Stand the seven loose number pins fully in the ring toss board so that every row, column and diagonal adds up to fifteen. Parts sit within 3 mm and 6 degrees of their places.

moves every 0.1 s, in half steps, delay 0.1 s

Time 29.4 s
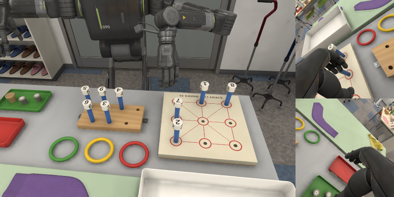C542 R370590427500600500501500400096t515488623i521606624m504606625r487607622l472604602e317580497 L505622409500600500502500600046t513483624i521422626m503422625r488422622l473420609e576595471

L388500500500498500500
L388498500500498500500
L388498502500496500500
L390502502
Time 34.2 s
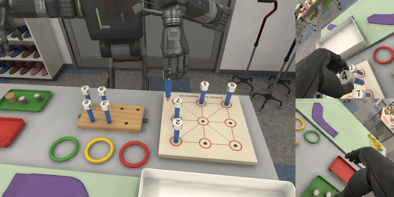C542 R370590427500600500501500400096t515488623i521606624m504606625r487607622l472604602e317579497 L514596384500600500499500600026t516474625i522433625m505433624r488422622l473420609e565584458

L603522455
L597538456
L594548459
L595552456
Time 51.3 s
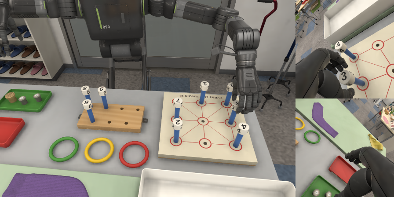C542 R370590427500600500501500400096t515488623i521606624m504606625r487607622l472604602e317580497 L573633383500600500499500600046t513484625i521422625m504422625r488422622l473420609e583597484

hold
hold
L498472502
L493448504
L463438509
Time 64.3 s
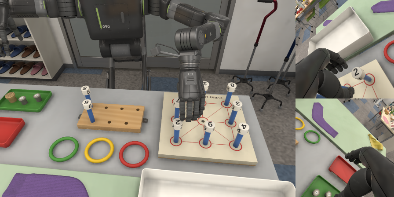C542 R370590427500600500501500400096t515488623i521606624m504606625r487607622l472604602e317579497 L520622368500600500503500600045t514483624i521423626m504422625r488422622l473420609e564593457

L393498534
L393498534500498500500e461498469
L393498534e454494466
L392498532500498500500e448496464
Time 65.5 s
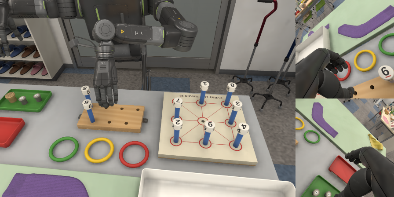C542 R370590427500600500501500400096t515488623i521606624m504606625r487607622l472604602e317580497 L451623387500600500500500600045t514483624i521423626m504422625r488422622l473420609e525592437

L404508530
L431526522
L464548513
L487552507
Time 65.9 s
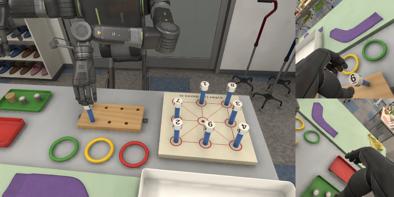C542 R369590427500600500501500400096t515488623i521606624m504606625r487607622l472604602e317579497 L437627392501600500499500600045t514483624i521423626m504422625r488422622l473420609e513592435

L497540505
L500520502
hold
hold
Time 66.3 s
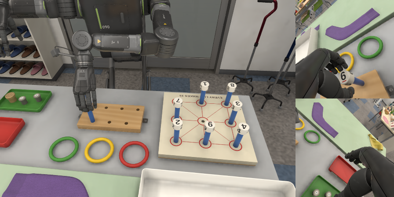C542 R370590427500600500501500400096t515488623i521606624m504606625r487607622l472604602e318579497 L435634392500600500499500600045t514483624i521423626m504422625r488422622l473420609e512597436

hold
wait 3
L505498503
hold
hold
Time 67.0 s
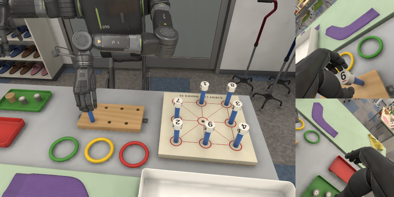C542 R370590427500600500501500400096t515488623i521606624m504606625r487607622l472604602e317579497 L436634392500600500499500600045t514483624i521423626m504422625r488422622l473420609e512597436

hold
Lt501492500i500507500m500508500
Lt501488500i500509500m500508501
Lt501490500i500509500m500508500
Lm500505500
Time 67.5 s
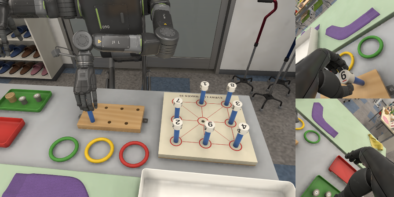C542 R370590427500600500501500400096t515488623i521606624m504606625r487607622l472604602e317579497 L436634392500600500499500600030t514474624i521430626m504429626r488422622l473420609e512597436

Lt501496500i500504500
Lt501493499i501506498m500504499
Lt502490498m500504499
Lt502489497m499505498
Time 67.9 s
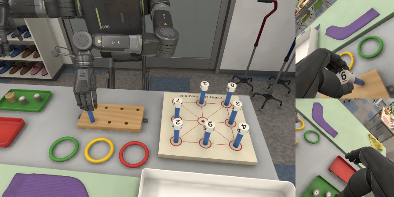C542 R370590427500600500501500400096t515488623i521606624m504606625r487607622l472604602e317579497 L436634392500600500499500600027t515474625i521432626m504432626r488422622l473420609e512597436

Lt502488497i499506498
Lt501488497i498507498m500505498
hold
hold
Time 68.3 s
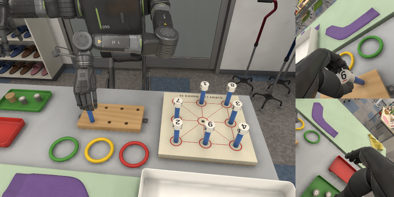C542 R370590427500600500501500400096t515488623i521606624m504606625r487607622l472604602e317579497 L436634392500600500499500600026t516473625i521431625m503433625r488422622l473420609e512597436

L502476502
L507454503
L524436507e518464498
L547438513e541466500
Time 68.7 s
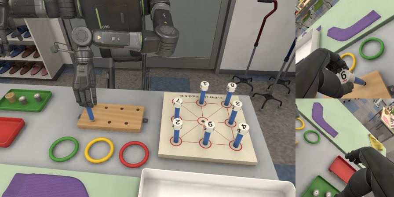C542 R370590427500600500501500400096t515488623i521606624m504606625r487607622l472604602e317579497 L436629392500600500499500600026t516473625i521431625m503433625r488422622l473420609e512595435

L578456521e571482506
L597480527e591502514
L608494531e601508525
L610498531e602508532
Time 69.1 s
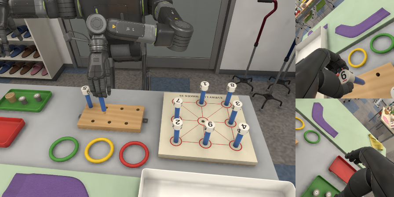C542 R370590427500600500501500400096t515488623i521606624m504606625r487607622l472604602e318580497 L452622396500600500499500600026t516473625i521431625m503433625r488422622l473420609e525591437

L610498531e602508539
L608498531e601508545
L608496531e598506552
L610496531e598504562
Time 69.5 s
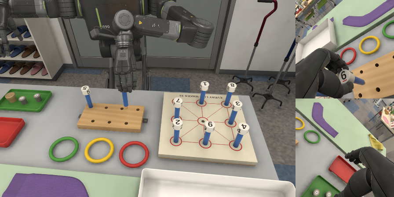C542 R370590427500600500501500400096t515488623i521606624m504606625r487607622l472604602e317579497 L474621402500600500499500600026t516473625i521431625m503433625r488422622l473420609e546593444

L610498531e596502570
L610496531
L608498531
L608496531
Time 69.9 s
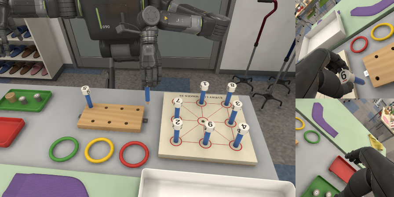C542 R370590427500600500501500400096t515488623i521606624m504606625r487607622l472604602e317579497 L496621408500600500499500600026t516473625i521431625m503433625r488422622l473420609e565594458

L608498531
L604498530
L589506525
L569512521
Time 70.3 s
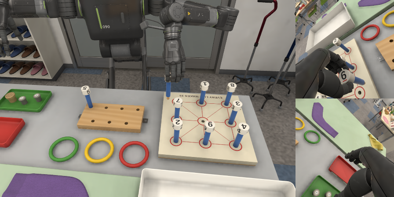C542 R370590427500600500501500400096t515488623i521606624m504606625r487607622l472604602e317579497 L519621414500600500499500600026t516473625i521431625m503433625r488422622l473420609e583593482

L542524514
L522526506
L507520503
hold
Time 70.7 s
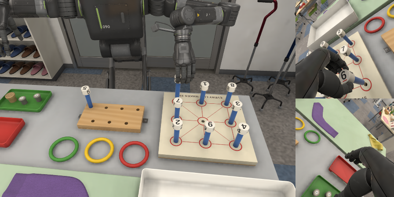C542 R370590427500600500501500400096t515488623i521606624m504606625r487607622l472604602e317579497 L525626416500600500499500600026t516473625i521431625m503433625r488422622l473420609e585593489

hold
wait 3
L498498500
hold
L500498500
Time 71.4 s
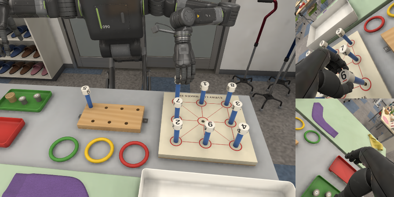C542 R370590427500600500501500400096t515488623i521606624m504606625r487607622l472604602e317579497 L524626416500600500499500600026t516473625i521431625m503433625r488422622l473420609e585593489

hold
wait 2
L500500502
L501504506
L504508507
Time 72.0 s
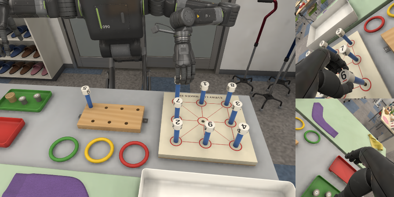C542 R370590427500600500501500400096t515488623i521606624m504606625r487607622l472604602e317579497 L524627416500600500499500600026t516473625i521431625m503433625r488422622l473420609e585593489

L503508505
L500510502
L500510500
L500512500
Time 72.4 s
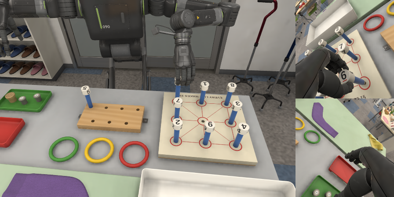C542 R370590427500600500501500400096t515488623i521606624m504606625r487607622l472604602e317579497 L525629417500600500499500600026t516473625i521431625m503433625r488422622l473420609e586593490

L500510502
L500510502
L500510502
L500510500
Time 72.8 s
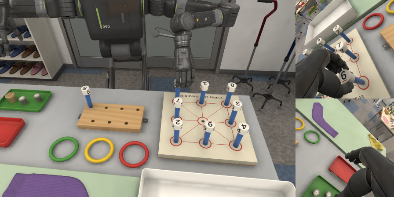C542 R370590427500600500501500400096t515488623i521606624m504606625r487607622l472604602e317579497 L525632417500600500499500600026t516473625i521431625m503433625r488422622l473420609e586594491

L500508500
L500506502
hold
hold
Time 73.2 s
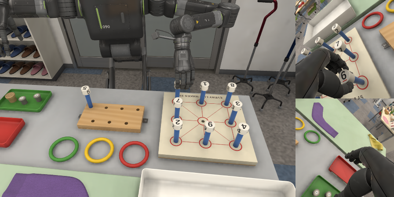C542 R370590427500600500501500400096t515488623i521606624m504606625r487607622l472604602e317579497 L525633417500600500499500600026t516473625i521431625m503433625r488422622l473420609e586595491

hold
Lt497512500i500492500m500492500
Lt497519499i499493500m500493499
Lt497519498i499493499m501494498
Lt499508499i500493500m500492500
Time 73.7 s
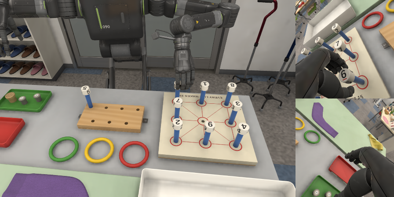C542 R370590427500600500501500400096t515488623i521606624m504606625r487607622l472604602e317579497 L525633417500600500499500600044t513485624i520425625m503427624r488422622l473420609e586595491

Lt500497500i501497500m500495501
Lt500493501i501499501m500497502
Lt501494501
Lt500496500
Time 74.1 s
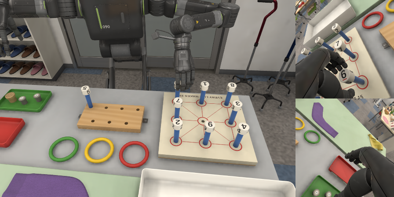C542 R370590427500600500501500400096t515488623i521606624m504606625r487607622l472604602e317579497 L525633417500600500499500600049t513485624i521422625m504421625r488422622l473420609e586595491

Lt500498500m500501500
hold
hold
L500474500e499486496
L494448499
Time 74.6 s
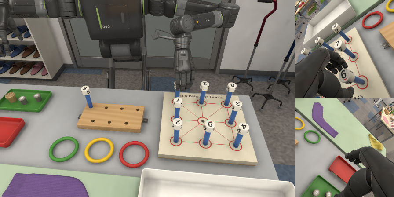C542 R370590427500600500501500400096t515488623i521606624m504606625r487607622l472604602e317579497 L525633417500600500499500600046t513483624i521422625m504422625r488422622l473420609e586595491

L465438499
L430450498
L402470497
L387488496
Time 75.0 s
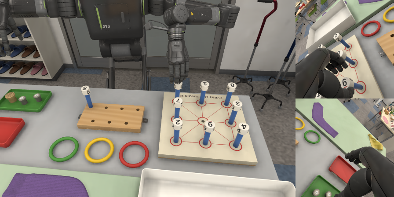C542 R370590428500600500501500400096t515488623i521606624m504606625r487607622l472604602e317579497 L516623416500600500499500600045t513483624i521422625m504422625r488422622l473420609e583593483

L381498495e427506390
L381500495
L381498497
L381498497
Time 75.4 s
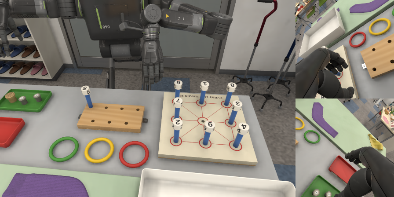C542 R370590427500600500501500400096t515488623i521606624m504606625r487607622l472604602e317580497 L492622415500600500499500600045t513483624i521422625m504422625r488422622l473420609e569594461

L384500499
L381498497e394478432
L383498497e397462443
L383498497e394464452
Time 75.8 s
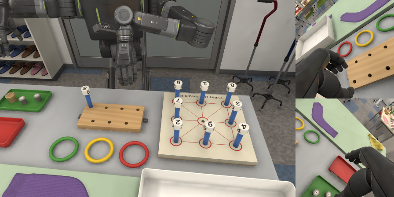C542 R370590427500600500501500400096t515488623i521606624m504606625r487607622l472604602e317579497 L468622414501600500499500600045t513483624i521422625m504422625r488422622l473420609e547593445

L385500499e392462463
L385500499e392462471
L385500497e390456479
L393506497e398470488
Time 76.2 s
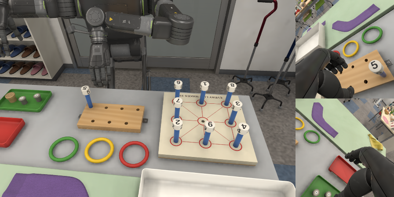C542 R370590427500600500501500400096t515488623i521606624m504606625r487607622l472604602e317579497 L444623413501600500499500600045t513483624i521422625m504422625r488422622l473420609e525585437

L422524497e424494495
L453546501e454520497
L482554502
L496542501
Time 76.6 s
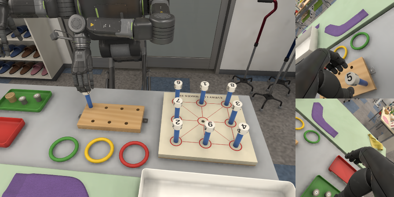C542 R370590427500600500501500400096t515488623i521606624m504606625r487607622l472604602e318579497 L429629413501600500499500600045t513483624i521422625m504422625r488422622l473420609e509583435

L502522502
hold
hold
hold
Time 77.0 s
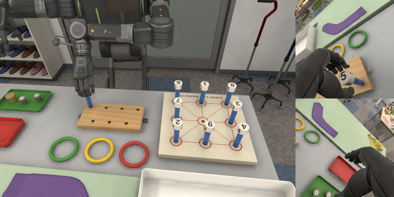C542 R370590427500600500501500400096t515488623i521606624m504606625r487607622l472604602e318579497 L429634413500600500499500600045t513483624i521422625m504422625r488422622l473420609e509586435

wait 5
L504498501t502489500i500509500m500508500
hold
Li500509500m500508500
Lt500496500m500505500
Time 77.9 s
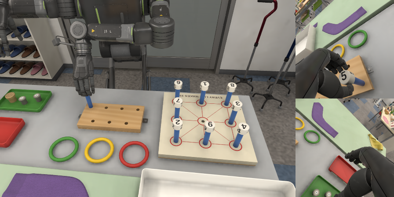C542 R370590427500600500501500400096t515488623i521606624m504606625r487607622l472604602e318579497 L430634413500600500499500600030t515474624i521429626m504429625r488422622l473420609e509586435

Lt500495500i500505499
Lt501493500i500507499m501503500
Lt502489498i501508498m501503499
Lt502488497i500509498m501504498
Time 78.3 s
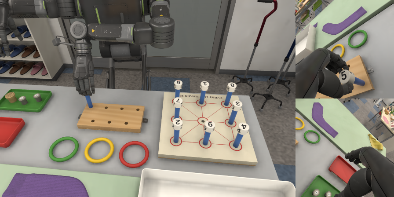C542 R370590427500600500501500400096t515488623i521606624m504606625r487607622l472604602e318579497 L430634413500600500499500600027t515474625i521431626m504432626r488422622l473420609e509586435

L500498502t502489498
Lt501490497i499510497m500505497
hold
hold
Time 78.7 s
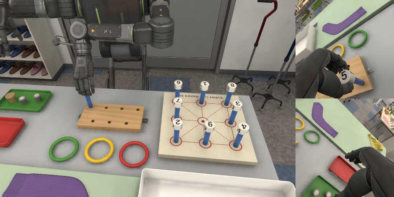C542 R370590427500600500501500400096t515488623i521606624m504606625r487607622l472604602e318579497 L429634413500600500499500600026t515474625i522433625m505433625r488422622l473420609e509586435

hold
L502476502
L506454501
L524430497
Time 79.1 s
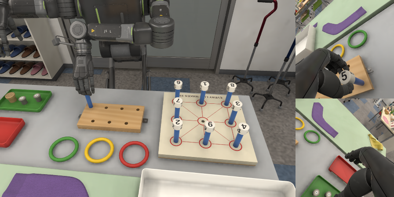C542 R370590427500600500501500400096t515488623i521606624m504606625r487607622l472604602e318579497 L429633413500600500499500600026t515475625i522434625m504434624r488422622l473420609e509586435

L545424493e540458504
L575434487e569464509
L596452481e588478513
L608462478e600490519
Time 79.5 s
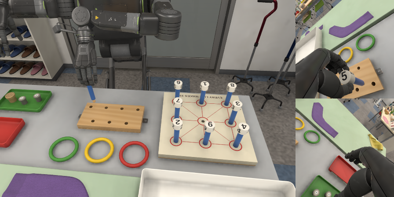C542 R370590427500600500501500400096t515488623i521606624m504606625r487607622l472604602e317579497 L437620411500600500499500600026t515475625i522434625m504434624r488422622l473420609e517579436

L610464478e599492525
L608462478e596490532
L608464478e593494536
L608462478500500500500e590496541
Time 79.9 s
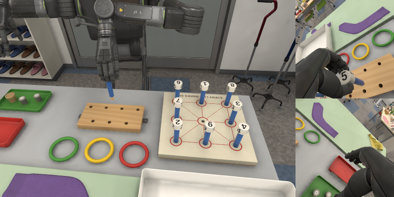C542 R370590427500600500501500400096t515488623i521606624m504606625r487607622l472604602e317579497 L461612406500600500499500600026t515475625i522434625m504434624r488422622l473420609e541577443

L610464478e582496545
L608464478e577496548
L608464478e573498550
L608464478e565500550
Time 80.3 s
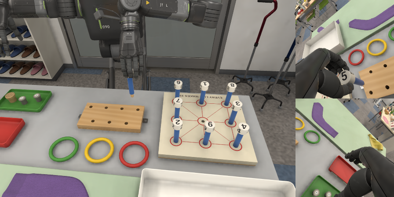C542 R370590427500600500501500400096t515488623i521606624m504606625r487607622l472604602e317579497 L483605401500600500499500600026t515475625i522434625m504434624r488422622l473420609e558576452

L610462478e559498551
L610466480
L610468478
L610480478
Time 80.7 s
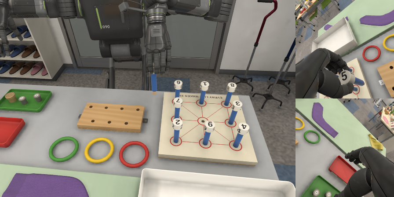C542 R370590427500600500501500400096t515488623i521606624m504606625r487607622l472604602e317579497 L502599397500600500499500600026t515475625i522434625m504434624r488422622l473420609e567576460

L612490477
L612500477
L608508478
L594536481e528518539
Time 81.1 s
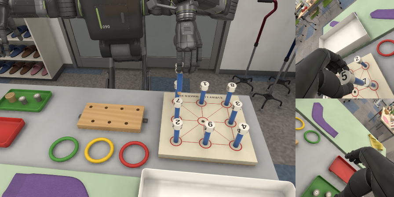C542 R370590427500600500501500400096t515488623i521606624m504606625r487607622l472604602e317579497 L524596392500600500499500600026t515475625i522434625m504434624r488422622l473420609e575579469

L577568487e529524543
L561588490
L551592492
L542586494
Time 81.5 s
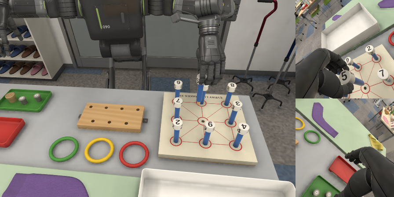C542 R370590427500600500501500400096t515488623i521606624m504606625r487607622l472604602e317579497 L542610388500600500499500600026t515475625i522434625m504434624r488422622l473420609e581585478

L530572496
L516554499
L506538501
L500520502
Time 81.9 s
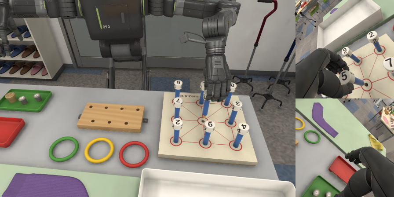C542 R370590427500600500501500400096t515488623i521606624m504606625r487607622l472604602e317579497 L547624387500600500499500600026t515475625i522434625m504434624r488422622l473420609e582589481

hold
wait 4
L498496502
hold
hold
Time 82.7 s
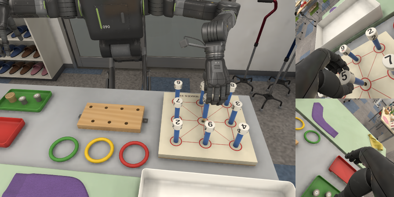C542 R370590427500600500501500400096t515488623i521606624m504606625r487607622l472604602e317579497 L547626387500600500499500600026t515475625i522434625m504434624r488422622l473420609e582589481

hold
L498500502
L496504503
L496506503
L498508502
L498510502
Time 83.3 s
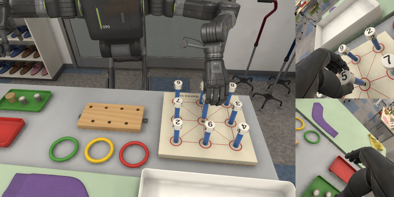C542 R370590427500600500501500400096t515488623i521606624m504606625r487607622l472604602e317579497 L547627387500600500499500600026t515475625i522434625m504434624r488422622l473420609e582590481

L500510502
L500510502
L500510502
L500510502
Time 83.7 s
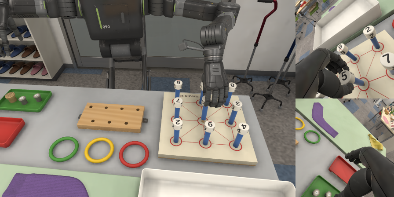C542 R370590427500600500501500400096t515488623i521606624m504606625r487607622l472604602e317579497 L547630387500600500499500600026t515475625i522434625m504434624r488422622l473420609e582591481

L500508502
L500508502
L500508502
L500506502
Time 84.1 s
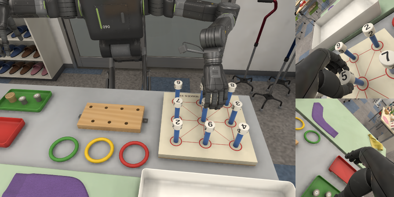C542 R370590427500600500501500400096t515488623i521606624m504606625r487607622l472604602e317579497 L547632387500600500499500600026t515475625i522434625m504434624r488422622l473420609e582591481

hold
hold
hold
Lt498513500i500493500m500493500
Lt497519498i499494499m501494498
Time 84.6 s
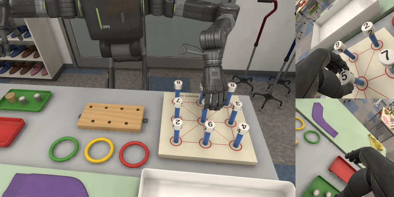C542 R370590427500600500501500400096t515488623i521606624m504606625r487607622l472604602e317579497 L547633387500600500499500600026t515475625i522434625m504434624r488422622l473420609e582591482

Lt497518498m501494498
L500498500t499506499i500491500m500491501
Lt500495501i500493501m499493503
Lt501491501i500496501m499496503
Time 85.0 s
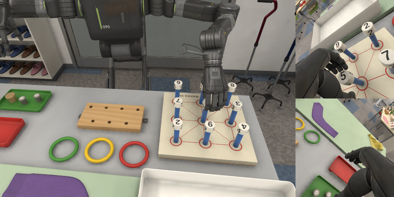C542 R370590427500600500501500400096t515488623i521606624m504606625r487607622l472604602e317579497 L547633387500600500499500600052t512491623i521424624m505424623r488422622l473420609e582591481

hold
hold
Lt500498500
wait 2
L500474502
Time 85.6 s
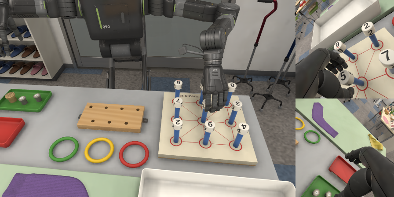C542 R370590427500600500501500400096t515488623i521606624m504606625r487607622l472604602e317579497 L547633387500600500499500600046t513483624i521422625m504422625r488422622l473420609e582592481

L501448506
L500424518e503474505
L499414535e507470515
L499414557
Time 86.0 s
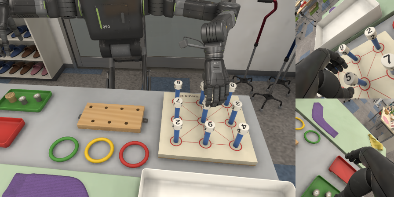C542 R370590427500600500501500400096t515488623i521606624m504606625r487607622l472604602e317579497 L547625388500600500499500600046t513483624i521422625m504422625r488422622l473420609e583589482

L501424573
L499436578
L500446569
L499458555
